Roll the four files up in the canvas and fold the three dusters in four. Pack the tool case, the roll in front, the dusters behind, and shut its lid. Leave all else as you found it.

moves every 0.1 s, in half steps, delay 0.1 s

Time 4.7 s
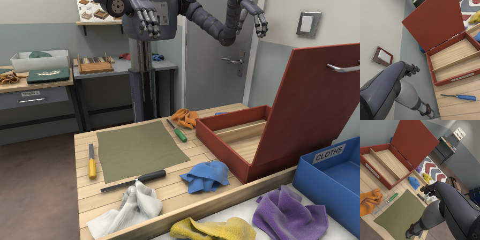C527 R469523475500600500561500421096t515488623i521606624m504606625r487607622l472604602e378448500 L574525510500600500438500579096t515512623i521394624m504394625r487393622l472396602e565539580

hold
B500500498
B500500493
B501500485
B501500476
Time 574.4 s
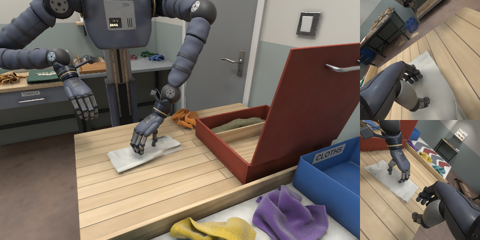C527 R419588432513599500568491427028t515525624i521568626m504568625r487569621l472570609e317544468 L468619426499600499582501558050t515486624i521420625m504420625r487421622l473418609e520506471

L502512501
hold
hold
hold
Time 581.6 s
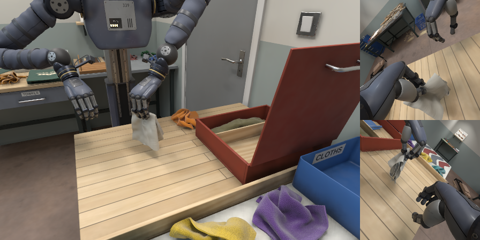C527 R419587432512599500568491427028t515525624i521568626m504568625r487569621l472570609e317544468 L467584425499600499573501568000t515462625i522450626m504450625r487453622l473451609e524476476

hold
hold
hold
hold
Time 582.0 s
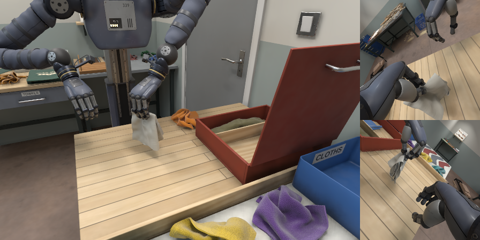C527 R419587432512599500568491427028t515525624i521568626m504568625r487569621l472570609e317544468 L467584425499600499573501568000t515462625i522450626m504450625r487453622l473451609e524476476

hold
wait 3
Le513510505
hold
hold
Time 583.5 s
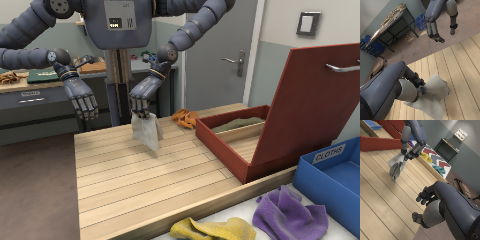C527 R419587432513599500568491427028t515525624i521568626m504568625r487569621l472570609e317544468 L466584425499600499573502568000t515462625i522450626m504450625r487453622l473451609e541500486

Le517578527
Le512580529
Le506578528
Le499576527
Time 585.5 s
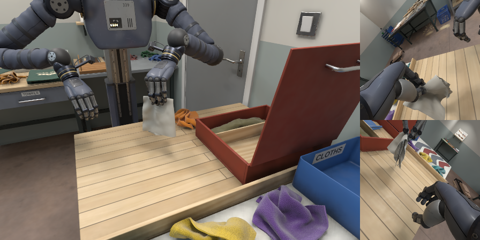C527 R419588432513599500568491427028t515525624i521568626m504568625r487569621l472570609e317544468 L483569423498599486550513585000t515462625i522450626m504450625r487453622l473451609e539549513

L576484497495490497500
L578490498495490497500
L578494498494492499500
L578494498495494497500
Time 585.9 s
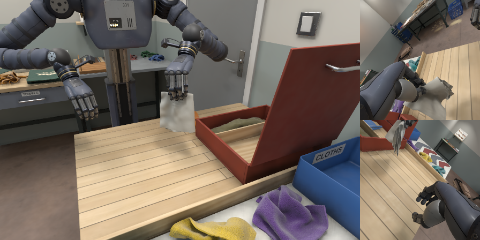C527 R419588432513599500568491427028t515525624i521568626m504568625r487569621l472570609e317544468 L501565422501598481544517588000t515462625i522450626m504450625r487453622l473451609e545545520

L578496498497500496500
L578498498501506494500
L578500498502510492500
L578500498502512492500
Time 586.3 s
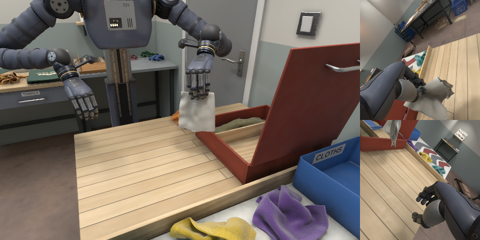C527 R419587432512599500568491427028t515525624i521568626m504568625r487569621l472570609e317544468 L518565422504598481547515587000t515462625i522450626m504450625r487453622l473451609e550540525

L577502500501512494500
L579502501501514494500
L578504503502514492500
L576508506502516492500
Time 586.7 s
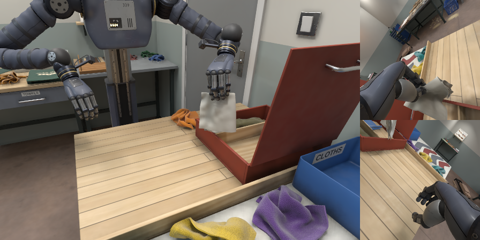C527 R419587432512599500568491427028t515525624i521568626m504568625r487569621l472570609e317544468 L533565422507598481555512583000t515462625i522450626m504450625r487453622l473451609e553536526

L576512511502518492500
L575514512502520492500
L574516514502520492500
L574518514502520492500
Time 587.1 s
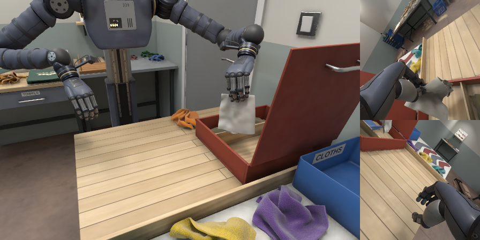C527 R419587432512599500568491427028t515525624i521568626m504568625r487569621l472570609e317544468 L552569425510598481568507573000t515462625i522450626m504450625r487453622l473451609e554534526

L574516514500520491500
L573518516500520491500
L573520516502522492500
L570526517502518492500
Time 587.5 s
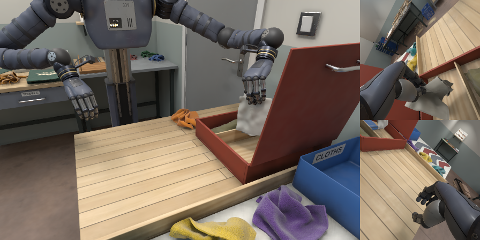C527 R419587432512599500568491427028t515525624i521568626m504568625r487569621l472570609e317544468 L566572428512597480577503564000t515462625i522450626m504450625r487453622l473451609e554532522

L561538517501510494500
L548548516501506498500
L535542514
L519530510
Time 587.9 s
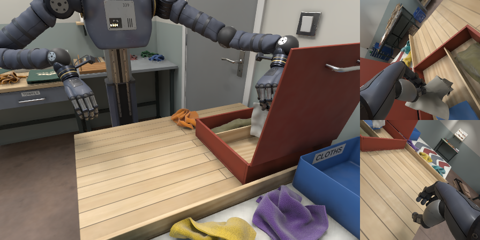C527 R419587432512599500568491427028t515525624i521568626m504568625r487569621l472570609e317544468 L579581431513597480582501557000t515462625i522450626m504450625r487453622l473451609e553531518

L509514505
hold
hold
hold
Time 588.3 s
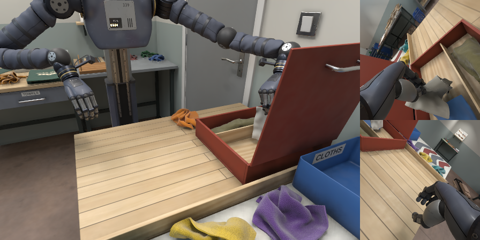C527 R419587432512599500568491427028t515525624i521568626m504568625r487569621l472570609e317544468 L580583432513597480582501557000t515462625i522450626m504450625r487453622l473451609e552532517

hold
hold
hold
hold
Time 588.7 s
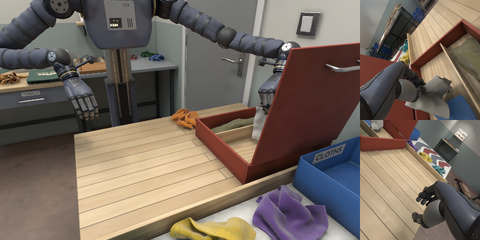C527 R419587432512599500568491427028t515525624i521568626m504568625r487569621l472570609e317544468 L580583432513597480582501557000t515462625i522450626m504450625r487453622l473451609e552532517

hold
hold
L499506502500506500500
L498514504500514500500
L495522502500522500500
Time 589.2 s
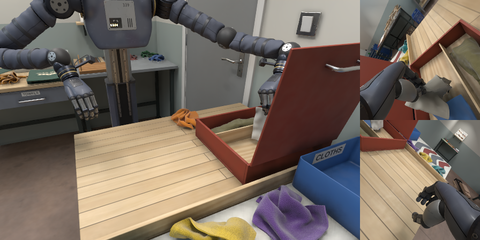C527 R419587432512599500568491427028t515525624i521568626m504568625r487569621l472570609e317544468 L580585432512597479584501553000t515462625i522450626m504450625r487453622l473451609e552532516

L492528498501524498500
L485526494501518498500
L480524492501510498500
L478522491501506498500
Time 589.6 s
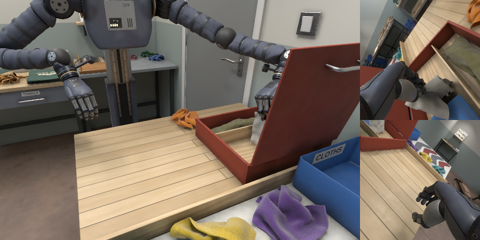C527 R419588432512599500568491427028t515525624i521568626m504568625r487569621l472570609e317544468 L576591431510597478591500541000t515462625i522450626m504450625r487453622l473451609e549532510

L478522491501506498500
L476522490501504498500
L476524490
L478524491501500498500
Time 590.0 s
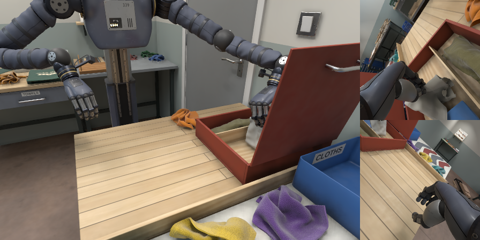C527 R419588432512599500568491427028t515525624i521568626m504568625r487569621l472570609e317544468 L571596429511597479592498539000t515462625i522450626m504450625r487453622l473451609e547534508

L479522489
L479524489499500497500
L479526489
L479524489501500498500
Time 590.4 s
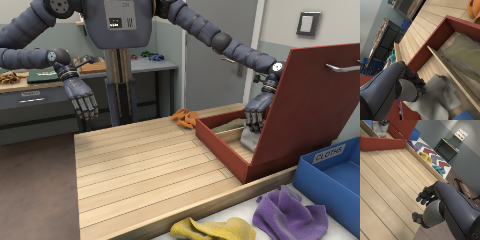C527 R419587432512599500568491427028t515525624i521568626m504568625r487569621l472570609e317544468 L567601426512597479592497539000t515462625i522450626m504450625r487453622l473451609e545537508

L479522489501500498500
L478524491
L478524491501500498500
L480524492
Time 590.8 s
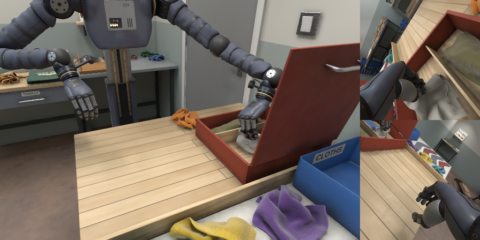C527 R419587432512599500568491427028t515525624i521568626m504568625r487569621l472570609e317544468 L563606424513597480592496539000t515462625i522450626m504450625r487453622l473451609e543540506

L479524489501498498500
L479524489
L479524489503498499500
L478524491
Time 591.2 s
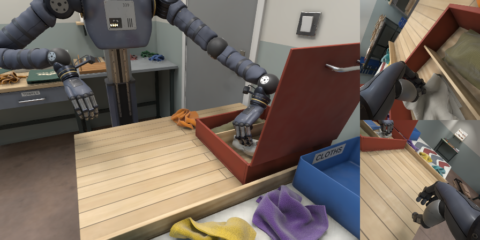C527 R419587432512599500568491427028t515525624i521568626m504568625r487569621l472570609e317544468 L558611422514597481591495540000t515462625i522450626m504450625r487453622l473451609e540541504

L481522490
L484518492501500498500
L488512493
L495508497
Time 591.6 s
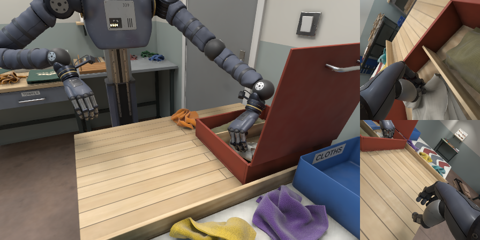C527 R419587432512599500568491427028t515525624i521568626m504568625r487569621l472570609e317544468 L555615420515597482591493540000t515462625i522450626m504450625r487453622l473451609e537543501

L498504499500498500500
hold
hold
L501498503t505464481m501509495
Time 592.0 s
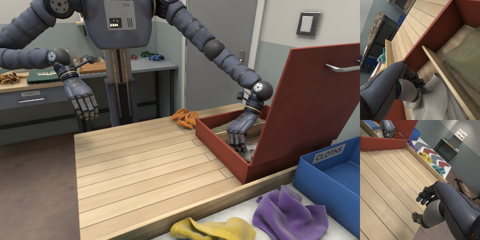C527 R419587432512599500568491427028t515525624i521568626m504568625r487569621l472570609e317544468 L554616420515597482591493541000t515462625i522450626m504450625r487453622l473451609e537543501

Lt503475488i498512494m500503497r499494501l499495501
L500498500t501496497i499494499m499489500r500487501l498487501
Lt500513500i499483501m499483501r499479500l499477500
L498496499t501517501i499481500m500485500r500484500l500485500e507494499
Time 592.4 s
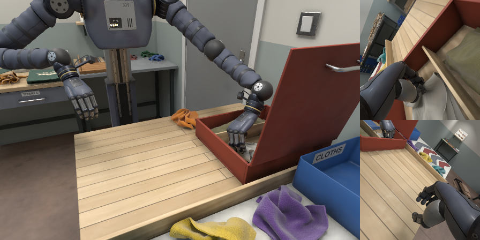C527 R419587432512599500568491427028t515525624i521568626m504568625r487569621l472570609e317544468 L554615420515597482591493541011t515465623i521440626m504438626r487437622l471434610e537543502

L500494500t501519501i499483499m500487500r501492499l501492499
L500492500t500508500i500493499m500494499r501495499l501496499
L498492499i500499500m500497500
L498492499t500499500
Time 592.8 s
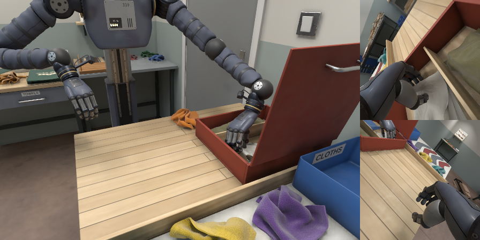C527 R419587432512599500568491427028t515525624i521568626m504568625r487569621l472570609e317544468 L554614420515597482591493541034t515478624i521429625m504429625r488431621l472428609e538542502

L496490498i500501500
L496486500
L496484500
L496482498
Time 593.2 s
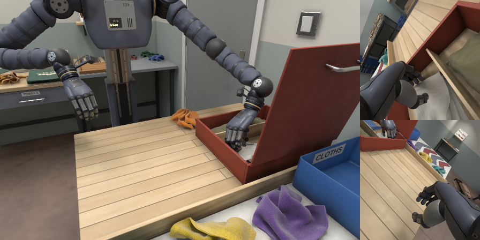C527 R419588432512599500568491427028t515525624i521568626m504568625r487569621l472571609e317544468 L553611420515597482591493541032t515477624i521430625m504429625r488430621l472427609e539542504

L496480498
L496474498
L496468498
L498460499
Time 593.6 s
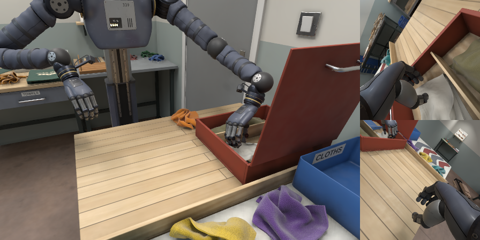C527 R419588432512599500568491427028t515525624i521568626m504568625r487569621l472570609e317544468 L553605419515597482591493541032t515477624i521430625m504429625r488430621l472427609e541541506

L501454503
L500448509501490503500
L500442518503480506500
L498440526504474509500
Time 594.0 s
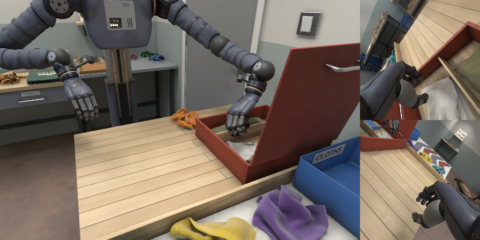C527 R419588432513599500568491427028t515525624i521568626m504568625r487569621l472570609e317544468 L553595421515598484588495548032t515477624i521430625m504429625r488430621l472427609e546539512

L498440530504470509500
L497444537504468509500e532486560
L496454538504468509500
L499472524503480506500
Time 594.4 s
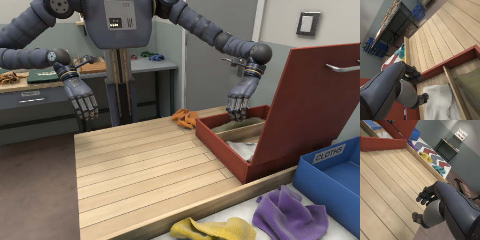C527 R419588432513599500568491427028t515525624i521568626m504568625r487569621l472570609e317544468 L552583429511599490575498566032t515477624i521430625m504429625r488430621l472427609e552537524

L500492509
hold
hold
hold
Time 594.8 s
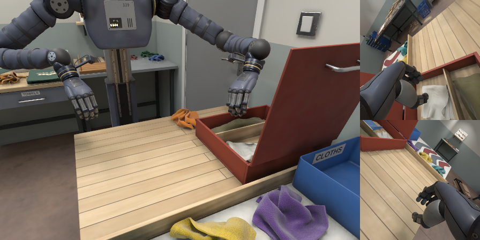C527 R419588432512599500568491427028t515525624i521568626m504568625r487569621l472570609e317544468 L552582430510599491573498568032t515477624i521430625m504429625r488430621l472427609e553536525

hold
L492498516501496503500t500507500i500493500m500493500r500493500l500493500
L484500535501492503500
L475500557503488504500
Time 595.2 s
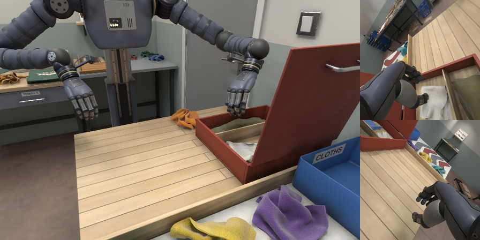C527 R419588432512599500568491427028t515525624i521568626m504568625r487569621l472570609e317544468 L549582435510599492570499571044t515482624i521424625m504424625r488424621l472421609e553537530

L467500571503486506500
L462500577504486509500
L462504577504486509500
L464510576503486506500
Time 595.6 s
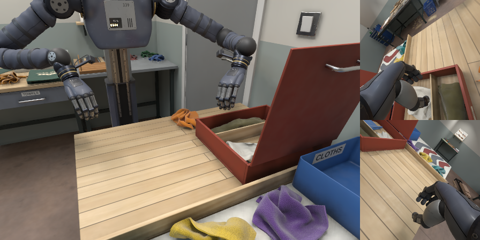C527 R419587432513599500568491427028t515525624i521568626m504568625r487569621l472570609e317544468 L541582451505600495562501578046t515484624i521423625m504423625r488423621l472421609e556534547

L465516574504486505500
L465526574504488505500
L466532573503488506500
L467534571503490506500
